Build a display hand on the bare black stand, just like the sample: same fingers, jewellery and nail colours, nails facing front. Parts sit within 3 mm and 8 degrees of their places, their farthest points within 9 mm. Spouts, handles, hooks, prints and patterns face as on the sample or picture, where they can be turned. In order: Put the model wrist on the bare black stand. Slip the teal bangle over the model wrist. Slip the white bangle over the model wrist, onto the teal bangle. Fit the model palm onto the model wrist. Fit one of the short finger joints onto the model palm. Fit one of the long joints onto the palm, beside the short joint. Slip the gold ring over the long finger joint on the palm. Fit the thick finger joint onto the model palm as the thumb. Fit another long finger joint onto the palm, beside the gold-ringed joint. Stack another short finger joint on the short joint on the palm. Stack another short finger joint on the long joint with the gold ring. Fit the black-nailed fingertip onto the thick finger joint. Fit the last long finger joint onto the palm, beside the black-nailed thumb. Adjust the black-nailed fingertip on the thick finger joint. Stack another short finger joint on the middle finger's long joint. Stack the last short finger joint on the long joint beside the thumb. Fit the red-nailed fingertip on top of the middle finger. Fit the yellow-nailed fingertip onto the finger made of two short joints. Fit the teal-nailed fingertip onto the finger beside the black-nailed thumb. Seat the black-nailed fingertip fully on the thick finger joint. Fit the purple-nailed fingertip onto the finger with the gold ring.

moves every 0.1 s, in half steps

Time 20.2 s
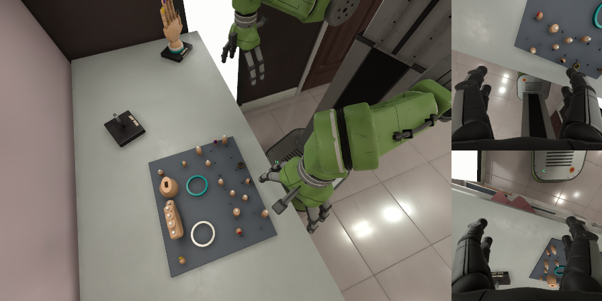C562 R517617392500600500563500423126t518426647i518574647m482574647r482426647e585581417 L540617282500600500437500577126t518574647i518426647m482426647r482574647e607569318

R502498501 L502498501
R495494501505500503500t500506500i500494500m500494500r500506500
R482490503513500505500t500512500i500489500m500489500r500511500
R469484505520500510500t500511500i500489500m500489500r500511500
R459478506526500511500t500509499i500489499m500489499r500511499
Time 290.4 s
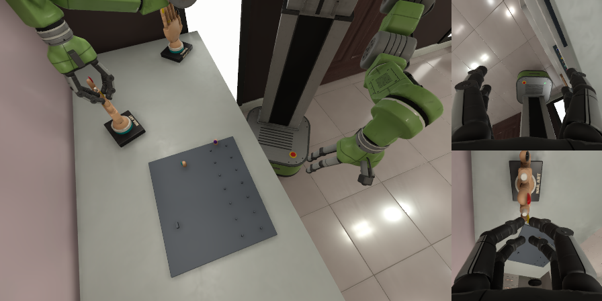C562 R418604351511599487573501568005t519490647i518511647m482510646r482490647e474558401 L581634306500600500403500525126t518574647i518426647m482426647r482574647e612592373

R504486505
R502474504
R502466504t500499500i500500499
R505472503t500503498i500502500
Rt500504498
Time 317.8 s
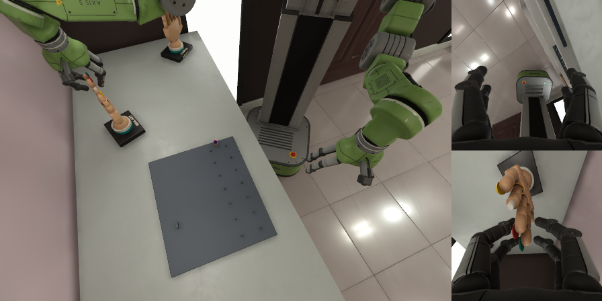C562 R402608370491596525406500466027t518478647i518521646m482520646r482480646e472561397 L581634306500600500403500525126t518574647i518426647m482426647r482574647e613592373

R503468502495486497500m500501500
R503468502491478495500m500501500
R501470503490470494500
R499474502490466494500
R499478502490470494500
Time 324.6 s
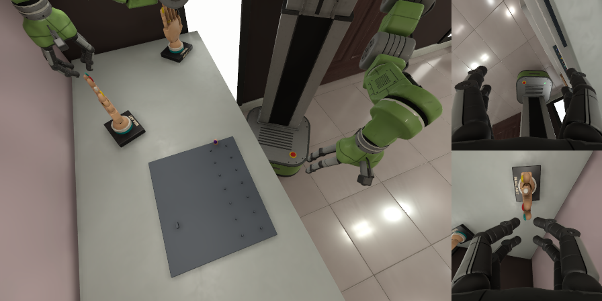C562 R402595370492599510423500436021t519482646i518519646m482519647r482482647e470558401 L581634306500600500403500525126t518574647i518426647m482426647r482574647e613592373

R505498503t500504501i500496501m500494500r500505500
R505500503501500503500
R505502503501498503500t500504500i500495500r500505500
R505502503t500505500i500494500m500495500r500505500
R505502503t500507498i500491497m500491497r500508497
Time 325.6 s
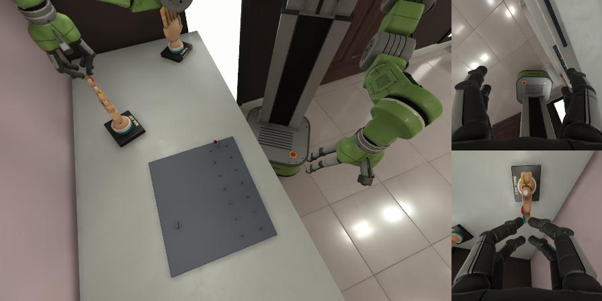C562 R402598370490599510424499435007t519488647i518511646m482510647r482490646e470561401 L581634306500600500403500525126t518574647i518426647m482426647r482574647e613592373

R506514506
R503514507t500502499
R502512504t500503499i500497500
R505510503i500495499
R505504503t500504499
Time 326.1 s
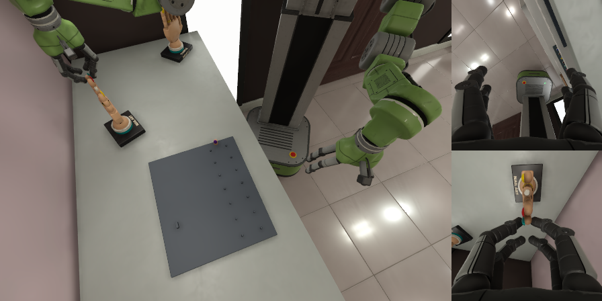C562 R402601370491599510424500435010t519488647i518514648m482510647r482490646e471563402 L580634306500600500403500525126t518574647i518426647m482426647r482574647e612592373

Rt500504498i500494498
Ri500494498
Ri500493498
hold
Rt500504498i500492497
Ri500492497
Rt500505498i500491497
Rt500502499i500495497m500504500r500496500
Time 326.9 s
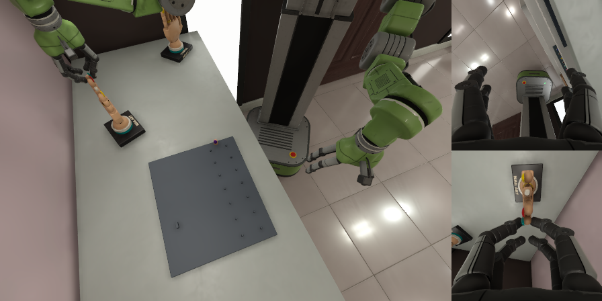C562 R402601370491599510424500435009t519488647i518513647m482510647r482490646e471563402 L581634306500600500403500525126t518574647i518426647m482426647r482574647e613592373

Rt500495499i500501497m500509500r500491500
Rt500490499i500506497m500512500r500488500
Rt500489499i500508498
Ri500509500
Rt500497501i500506502
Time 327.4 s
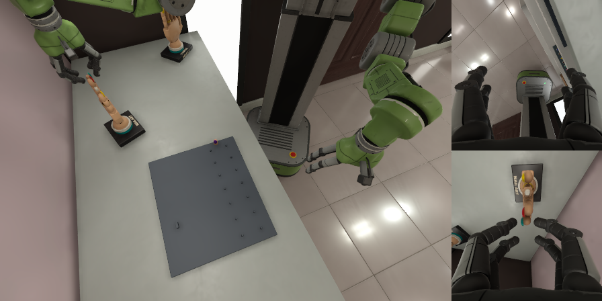C562 R402602370491599511424500435028t519476646i518521645m482522647r482478646e471563402 L581634306500600500403500525126t518574647i518426647m482426647r482574647e613592373

R503494502t500500501
R503486502
R503476502
R503466502
R505462503
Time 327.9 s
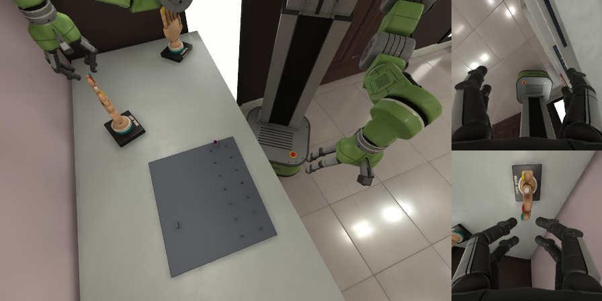C562 R402597370491599510424500435030t519477647i518523646m482523647r482477646e470561401 L581634306500600500403500525126t518574647i518426647m482426647r482574647e613592373

R505470503
R505482503
hold
hold
hold
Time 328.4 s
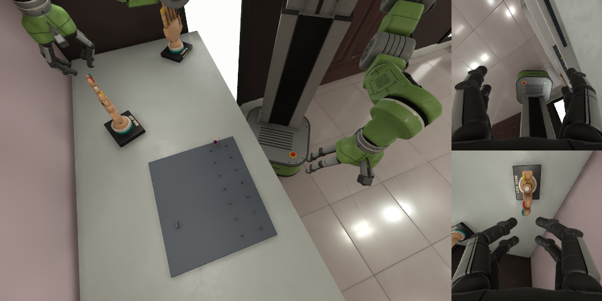C562 R402594370491599511424500435030t519477647i518523646m482523647r482477646e470558401 L581634306500600500403500525126t518574647i518426647m482426647r482574647e613592373

R510496506497492505500t500495500i500506500m500506500r500494500
R516496507492482509500t500489500i500511500m500511500r500488500
R523496512490474513500t500484500i500516500m500516500r500484500e532546521 Le499500497
R527494514491468515500t500487500i500514500m500514500r500486500
R527496514492466518500t500492500
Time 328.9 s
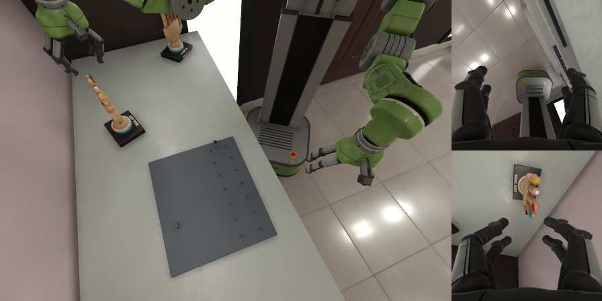C562 R406593372479598500440487421061t519461647i518538647m482538647r482462647e476568405 L581634306500600500403500525126t518574647i518426647m482426647r482574647e613592373

R527498514493466516500
R525498513496464514500
R525500513499462513500
R528502512502462513500
R527502514505464512500
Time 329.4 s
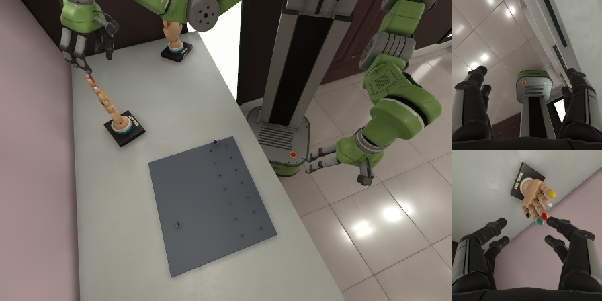C562 R412593375468594489472480406066t519459647i518541647m482541647r482459646e485580411 L581634306500600500403500525126t518574647i518426647m482426647r482574647e612592373

R527504514507464509500
R525506513508462507500
R523512512511462504500
R520516510512464503500
R515520506514464499500
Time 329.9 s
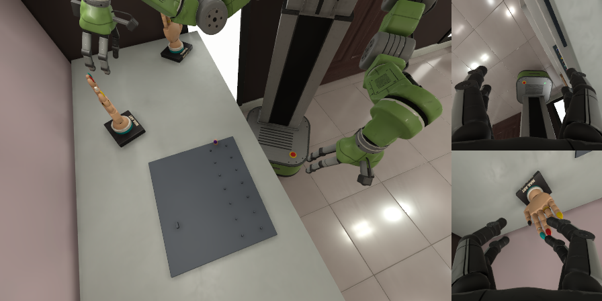C562 R417597377467594486506488401066t519459647i518541647m482541647r482459646e491585415 L581634306500600500403500525126t518574647i518426647m482426647r482574647e612592373

R509520505515464498500
R505522503517464494500
R499526502517468494500
R497544501512478495500
R500564500507488497500
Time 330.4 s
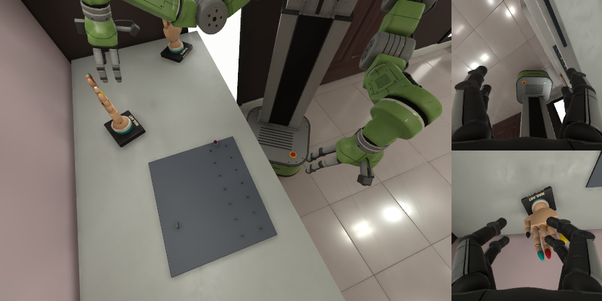C562 R417606377475596491532500405066t519459647i518541647m482541647r482459646e491584415 L581634306500600500403500525126t518574647i518426647m482426647r482574647e612592373

R503556502
R503532502
R503512502
hold
hold
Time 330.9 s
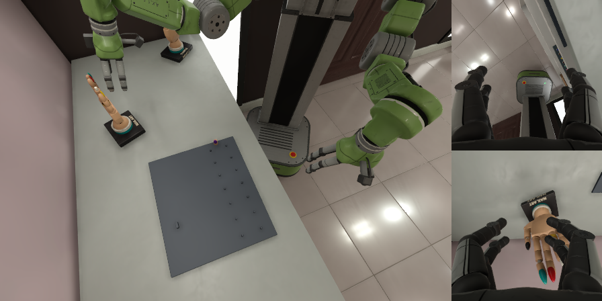C562 R417613377475597492533500406066t519459647i518541647m482541647r482459646e492589416 L581634306500600500403500525126t518574647i518426647m482426647r482574647e612592373

hold
hold
hold
R501496503
hold
R502498501
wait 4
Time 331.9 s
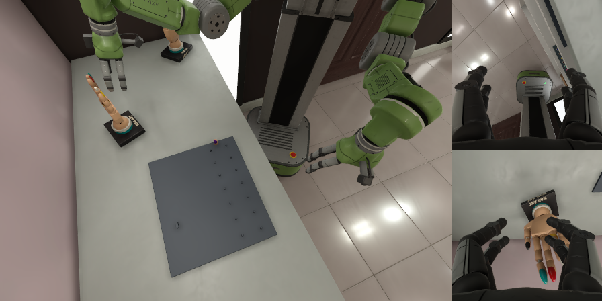C562 R417613377475597492533500405066t519459647i518541647m482541647r482459646e492589416 L581634306500600500403500525126t518574647i518426647m482426647r482574647e612592373

hold
R499494502504490500500t500506500i500494500m500495500r500506500
R496492502507480500500t500511500i500489500m500489500r500511500
R492488502509470501500t500512500i500488500m500488500r500512500
R489488503512466500500t500512500i500488500m500488500r500512500
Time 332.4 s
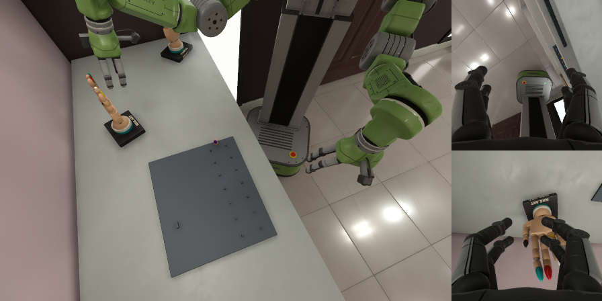C562 R415612377477597493548505412045t519470647i518531647m482531647r482469647e491587415 L581634306500600500403500525126t518574647i518426647m482426647r482574647e612592373

R489488503513462501500t500504500i500495500m500495500r500504500
R489488503512462500500t500507498i500490498m500489497r500510498
R489486503512462500500t500502500i500498500m500497500r500502500
R490488501513464498500t500504500i500495500m500495500r500504500
R490486501513464498500t500504500i500493499m500493499r500507499
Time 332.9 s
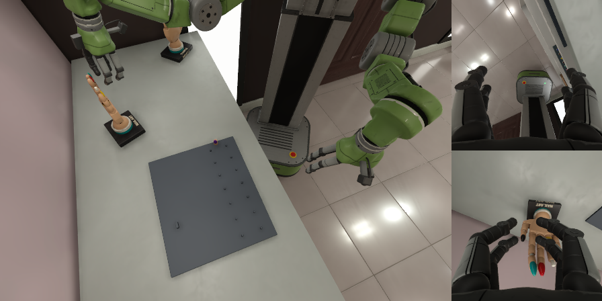C562 R412609378480598497574513434030t519477646i518523646m482523647r482477646e487581414 L581634306500600500403500525126t518574647i518426647m482426647r482574647e612592373

R490488501511462497500t500514495i500480493m500480493r500520493
R490488501510462499500t500501500i500498500m500498500r500501500
R490486501510462499500t500497501i500505502m500506502r500495502
R490486501510462499500m500511504r500490504
R488486500511464497500
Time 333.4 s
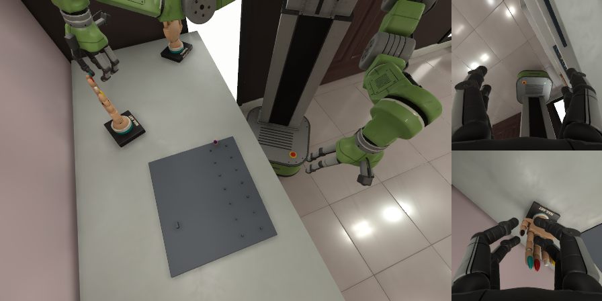C562 R408607378482598500592516466025t519479646i518520646m482520646r482479646e483575412 L581634306500600500403500525126t518574647i518426647m482426647r482574647e613592373

R489488498511464497500
R489486498511462497500
R492488498509462496500
R492486498508462498500
R491486499508462498500
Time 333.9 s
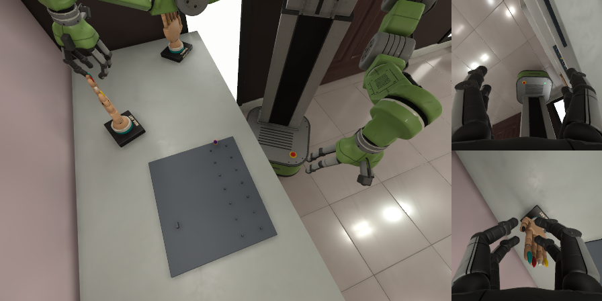C562 R405604377485599503599515501026t519479646i518521647m482521647r482479647e479568410 L581634306500600500403500525126t518574647i518426647m482426647r482574647e613592373

R489486498509462496500
R489488498509462496500
R490488497509462496500
R490488497509464496500
R491486495508464495500
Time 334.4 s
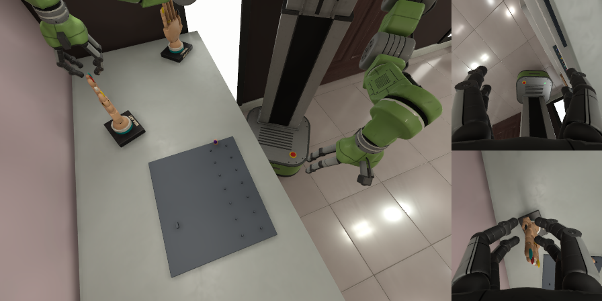C562 R402601376488599507593509535026t519479646i518521647m482521647r482479647e475560407 L581634306500600500403500525126t518574647i518426647m482426647r482574647e613592373

R491486495508462495500
R491486495508462495500
R493488496508464495500
R492488498506468494500
R496492500505478496500
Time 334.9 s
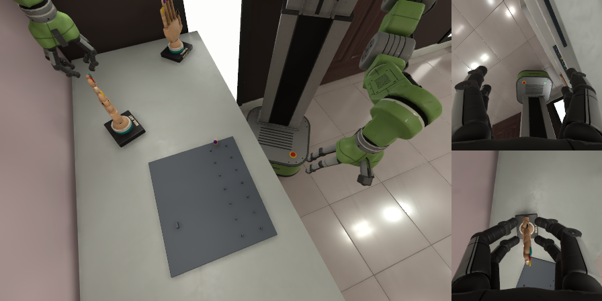C562 R399599374491599510577501563026t519479646i518521647m482521647r482479647e472551405 L581634306500600500403500525126t518574647i518426647m482426647r482574647e613592373

R500492500503486499500
hold
R503496502
hold
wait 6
R505498503
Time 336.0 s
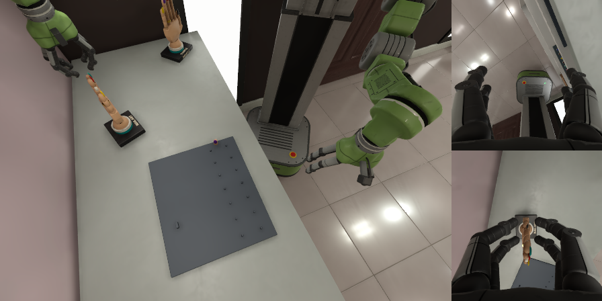C562 R398598374490599511575500566026t519479646i518521647m482521647r482479647e471550405 L581634306500600500403500525126t518574647i518426647m482426647r482574647e613592373

hold
hold
hold
R509498496 Le496508495
R515500490498502499500
R521504484
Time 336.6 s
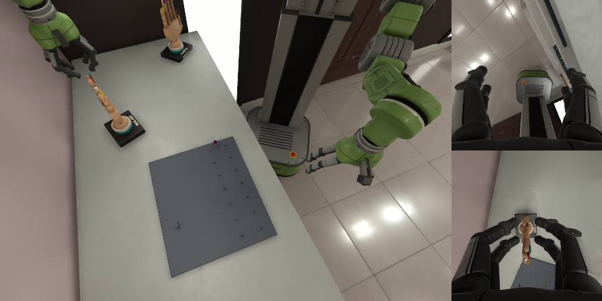C562 R400599373491599510575500566026t519479646i518521647m482521647r482479647e472552404 L581634306500600500403500525126t518574647i518426647m482426647r482574647e612593373

R522502483500504500500
R520504486
R514502492
R508498498
hold
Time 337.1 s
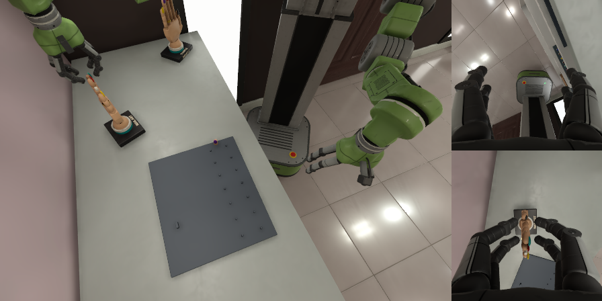C562 R403600369491599511576500565026t519479646i518521647m482521647r482479647e474553403 L581634306500600500403500525126t518574647i518426647m482426647r482574647e612593373

hold
R503498502
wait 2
Rt500502500i500497500m500497500r500503500
R502498501t500504500i500495500m500495500r500505500
Rm500495500
